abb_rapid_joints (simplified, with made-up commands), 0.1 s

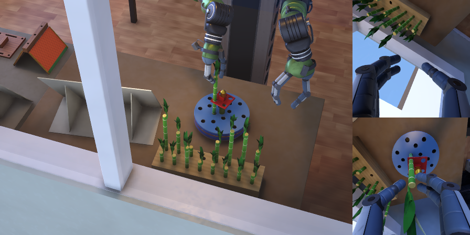R joints -42 -2 105 -27 -72 -123, 430 45 261, 2 16 -99, -98 18 1, 20, tips 0 -19 146, 12 18 147, -12 18 147. L joints 10 5 115 -26 -101 -73, 562 325 380, 55 -12 -83, -34 87 -35, 40, tips 0 29 145, 12 -28 147, -12 -28 147. Torso joints 840. Base. Camera 1700 464 1602, -59 -27 -76, -39 92 -2
T_ROB_R: MoveAbsJ [-41.7,-2.3,104.7,-26.9,-71.5,-122.9], v10, fine, tool0;
T_ROB_R: g_MoveTo 20.2;
T_ROB_R: Set_thumb [0.0,-19.2,145.7];
T_ROB_R: Set_index [11.5,18.2,146.9];
T_ROB_R: Set_middle [-11.5,18.1,146.8];
T_ROB_L: MoveAbsJ [10.0,5.3,114.8,-26.0,-100.8,-73.5], v10, fine, tool0;
T_ROB_L: g_MoveTo 39.6;
T_ROB_L: Set_thumb [0.0,28.7,145.5];
T_ROB_L: Set_index [11.5,-28.0,146.6];
T_ROB_L: Set_middle [-11.5,-28.0,146.6];
Set_torso [839.9];
Set_base [0.0,0.0,0.0];

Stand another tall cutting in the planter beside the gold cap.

T_ROB_R: MoveAbsJ [-41.1,-2.9,106.7,-26.4,-72.6,-124.1], v80, fine, tool0;
T_ROB_R: g_MoveTo 32.7;
T_ROB_R: Set_thumb [0.0,-26.2,145.6];
T_ROB_R: Set_index [11.5,25.2,146.9];
T_ROB_R: Set_middle [-11.5,25.1,146.8];
T_ROB_L: Set_thumb [0.0,29.0,145.5];
T_ROB_L: Set_index [11.5,-27.2,146.1];
T_ROB_L: Set_middle [-11.5,-27.2,146.1];
Set_base [0.1,0.0,0.0];
